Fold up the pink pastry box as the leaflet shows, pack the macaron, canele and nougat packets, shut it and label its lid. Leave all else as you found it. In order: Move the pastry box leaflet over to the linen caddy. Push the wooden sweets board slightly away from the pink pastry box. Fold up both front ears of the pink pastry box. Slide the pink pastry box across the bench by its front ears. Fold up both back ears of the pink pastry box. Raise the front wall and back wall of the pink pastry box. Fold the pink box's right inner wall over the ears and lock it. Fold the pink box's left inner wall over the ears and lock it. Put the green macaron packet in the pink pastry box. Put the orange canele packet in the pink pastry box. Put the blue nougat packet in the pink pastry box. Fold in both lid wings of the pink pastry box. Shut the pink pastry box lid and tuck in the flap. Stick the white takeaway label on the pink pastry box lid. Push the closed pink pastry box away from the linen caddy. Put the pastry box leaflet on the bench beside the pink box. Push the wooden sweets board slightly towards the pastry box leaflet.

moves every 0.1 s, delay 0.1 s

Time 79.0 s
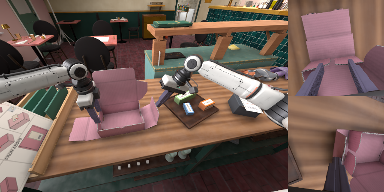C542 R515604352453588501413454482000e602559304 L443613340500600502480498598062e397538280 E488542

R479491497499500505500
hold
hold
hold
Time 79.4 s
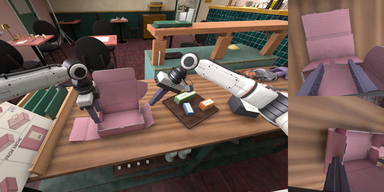C542 R510602351449586500415450482000e601560305 L443613340500600502480498598062e397538280 E488542

R499502501499500500540
R499502501499500500540
R499502501500500500540
R499502501500500499540
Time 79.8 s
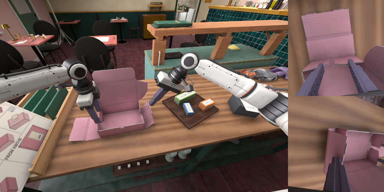C542 R510602351449586500416450482000e601560305 L443613340500600502480498598062e397538280 E488542

R499502501500500499540e501497500
R499501501500500500540e501497500
R499501501500500500540e501498500
R499501501500500500523
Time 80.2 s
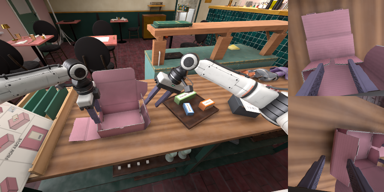C542 R510602351449586500415450482065e601559305 L443613340500600502480498598062e397538280 E488542

hold
R500501502
R498502501499500500500
R488506499499500502500
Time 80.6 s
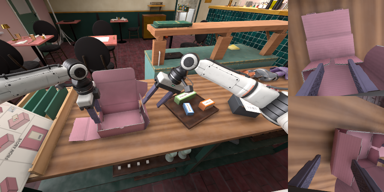C542 R509602351449586500415450482078e601559305 L443613340500600502480498598062e397538280 E488542

R476512496499500503500
R473517495499500502500
R474520496
R477521496
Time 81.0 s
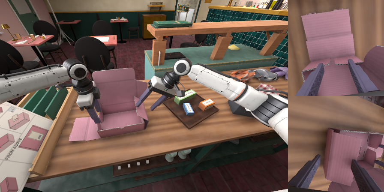C542 R500607349446584499417447483078e597562306 L443613340500600502480498598062e397538280 E488542

R480520497
R488513499
R496506501
hold
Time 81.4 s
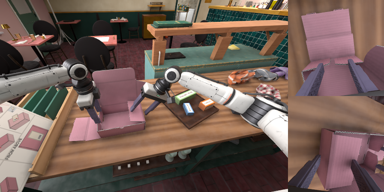C542 R494613348446584499417447483078e592566308 L443613340500600502480498598062e397538280 E488542

hold
R500502501500500500468
hold
hold
hold
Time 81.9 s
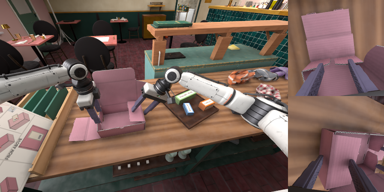C542 R494613348446584499417447482055e592566307 L443613340500600502480498598062e397538280 E488542

hold
hold
R498504501501500495500
R497509501503500486500
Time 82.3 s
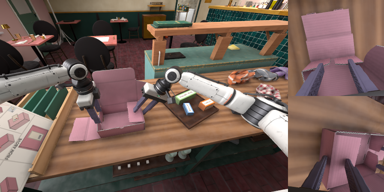C542 R494613348448586500416449482046e591565308 L443613340500600502480498598062e397538280 E488542

R497513501504500480500
R497514501504500478500
R499517501504500478500
R502518502504500479500
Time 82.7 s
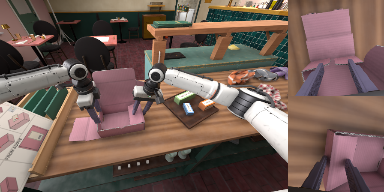C542 R493617348473596505405474480046e581561313 L443613340500600502480498598062e397538280 E488542

R506521503504501481500
R511522504504500482500e476496504
R512518504503500487500e484497503
R506509503
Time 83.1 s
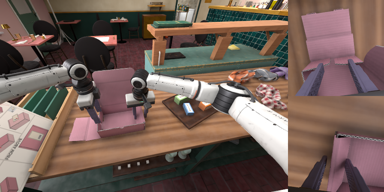C542 R496625348500599510402502479046e568559317 L443613340501600502480498598062e397538280 E488542

R502504501500500498500
hold
R500502501
hold
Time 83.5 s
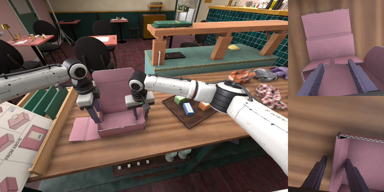C542 R497626349503599511402505480046e566558317 L443613340501600502480498598062e397538280 E488542

R500502501500500500461
hold
hold
hold
hold
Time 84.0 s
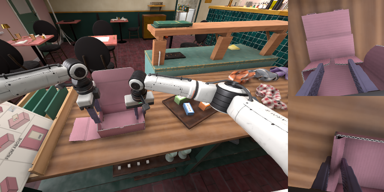C542 R496625349500599511402502480021e566558317 L443613340500600502480498598062e397538280 E488542

hold
R502505502500500496500
R500505501500500499500
R499504501499500501500
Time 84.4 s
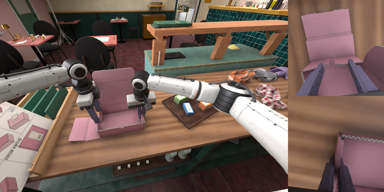C542 R497626349499599511402501480009e569559317 L443613340500600502480498598062e397538280 E488542

hold
hold
R499507501501500492500
R501510501503500485500
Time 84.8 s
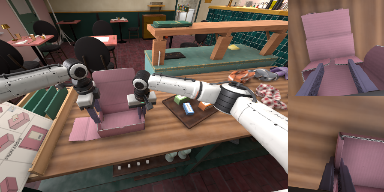C542 R497626349499599511402501480009e569559317 L443613340500600502480498598062e397538280 E488542

R502511501503500481500
R502512501504500479497
R502512501503500483496
R501512501502500487500
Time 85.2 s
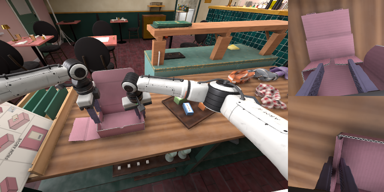C542 R498626349515598514404518480017e560557318 L442613340500600502480498598062e396538280 E488542

R500512501502500488495
hold
R499512501501500491495
hold
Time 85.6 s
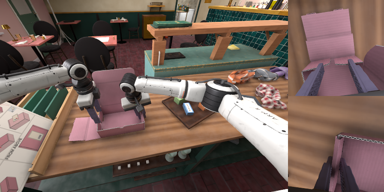C542 R498626350518597515404520480019e558557318 L442613341500600502480498598062e396538280 E488542

hold
R499512501501500492511
hold
hold
